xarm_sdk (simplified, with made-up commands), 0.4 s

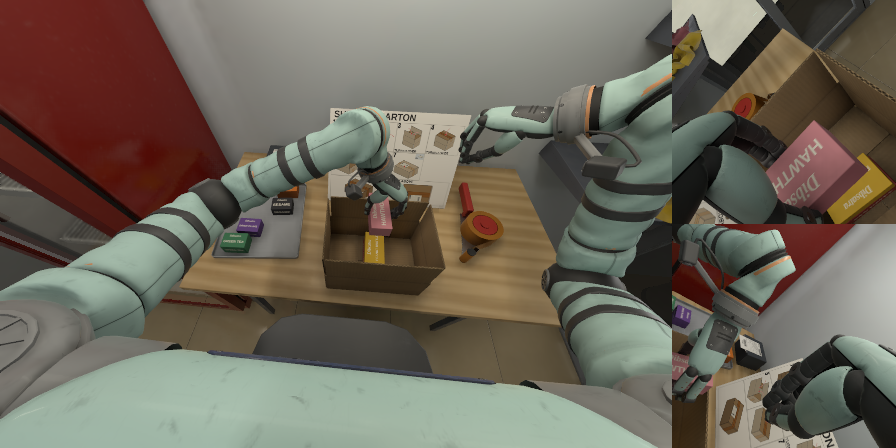R 396 -190 387, 15 21 -97, 55 79 26, 0, tips 10 35 104, 18 41 105, 3 42 105. L 379 -70 234, -1 18 -98, -5 98 18, 41, tips 13 -9 104, 18 -62 105, 3 -62 106. Base. Camera 73 4 646, 54 5 -84, 9 -100 0
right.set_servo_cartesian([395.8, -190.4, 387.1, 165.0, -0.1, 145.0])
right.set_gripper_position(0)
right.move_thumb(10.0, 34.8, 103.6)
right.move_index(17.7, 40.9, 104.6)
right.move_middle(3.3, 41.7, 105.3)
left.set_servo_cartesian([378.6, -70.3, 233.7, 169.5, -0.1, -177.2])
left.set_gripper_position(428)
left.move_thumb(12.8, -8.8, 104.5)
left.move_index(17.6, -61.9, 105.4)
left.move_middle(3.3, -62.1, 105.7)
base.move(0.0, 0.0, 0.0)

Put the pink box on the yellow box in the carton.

right.set_servo_cartesian([395.6, -189.3, 387.0, 165.0, -0.1, 145.0])
right.move_thumb(9.8, 35.8, 103.1)
right.move_index(18.2, 38.9, 104.8)
right.move_middle(3.5, 40.5, 104.2)
left.set_servo_cartesian([374.3, -80.5, 128.2, 169.9, 0.0, -179.5])
left.set_gripper_position(272)
left.move_thumb(13.9, -26.7, 102.4)
left.move_index(16.9, -50.6, 103.1)
left.move_middle(3.5, -55.2, 103.9)
base.move(-0.1, -0.1, 0.0)
